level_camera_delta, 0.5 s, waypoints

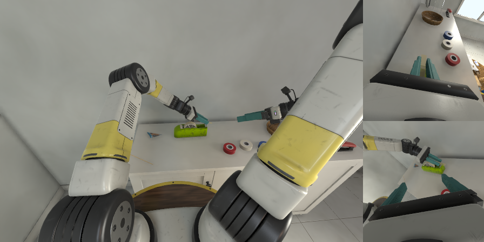R 296 365 554, -75 50 43, 62 33 71, 110. L 162 524 749, 83 56 7, 8 0 -100, 17. Camera 626, 1 57 82, 100 -1 0

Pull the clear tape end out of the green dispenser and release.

R500500500500500500500 L510497500500500500519
